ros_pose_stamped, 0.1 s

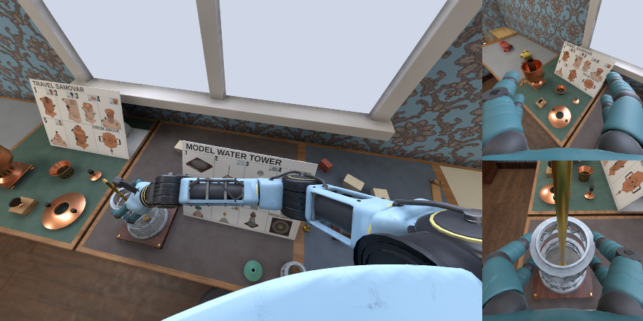R 454 224 182, 40 68 -62, 86 -50 1, 66, tips 19 -41 131, 19 41 132, -19 43 131, -19 -42 131. L 470 501 509, 91 16 -38, 17 -98 0, 112, tips 19 66 131, 19 -66 131, -19 -66 131, -19 66 131. Base. Head -18 54. Camera 123 -20 722, 56 -18 -81, -31 -95 0
right_pose: {position: {x: 0.4541, y: 0.2244, z: 0.1821}, orientation: {x: -0.780, y: -0.450, z: -0.379, w: 0.214}}
right_gripper: {position: 0.0662}
right_thumb: {thumb_x: 0.0186, thumb_y: -0.0414, thumb_z: 0.1310}
right_index: {index_x: 0.0186, index_y: 0.0410, index_z: 0.1316}
right_middle: {middle_x: -0.0186, middle_y: 0.0433, middle_z: 0.1315}
right_ring: {ring_x: -0.0186, ring_y: -0.0415, ring_z: 0.1313}
left_pose: {position: {x: 0.4705, y: 0.5011, z: 0.5085}, orientation: {x: -0.826, y: -0.073, z: -0.556, w: 0.048}}
left_gripper: {position: 0.1117}
left_thumb: {thumb_x: 0.0186, thumb_y: 0.0661, thumb_z: 0.1311}
left_index: {index_x: 0.0186, index_y: -0.0660, index_z: 0.1311}
left_middle: {middle_x: -0.0186, middle_y: -0.0660, middle_z: 0.1311}
left_ring: {ring_x: -0.0186, ring_y: 0.0661, ring_z: 0.1310}
base: {forward: 0.0000, left: 0.0000, turn_left: 0.000}
head: {pan: -0.315, tilt: 0.943}

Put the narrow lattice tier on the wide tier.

right_pose: {position: {x: 0.4536, y: 0.2238, z: 0.1635}, orientation: {x: -0.779, y: -0.449, z: -0.380, w: 0.215}}
right_gripper: {position: 0.0516}
right_thumb: {thumb_x: 0.0186, thumb_y: -0.0359, thumb_z: 0.1309}
right_index: {index_x: 0.0186, index_y: 0.0309, index_z: 0.1312}
right_middle: {middle_x: -0.0186, middle_y: 0.0318, middle_z: 0.1314}
right_ring: {ring_x: -0.0186, ring_y: -0.0305, ring_z: 0.1311}
left_pose: {position: {x: 0.4703, y: 0.5012, z: 0.5085}, orientation: {x: -0.826, y: -0.072, z: -0.557, w: 0.048}}
left_index: {index_x: 0.0186, index_y: -0.0662, index_z: 0.1310}
left_middle: {middle_x: -0.0186, middle_y: -0.0662, middle_z: 0.1310}
left_ring: {ring_x: -0.0186, ring_y: 0.0662, ring_z: 0.1310}
base: {forward: 0.0001, left: -0.0001, turn_left: 0.000}
head: {pan: -0.315, tilt: 0.941}
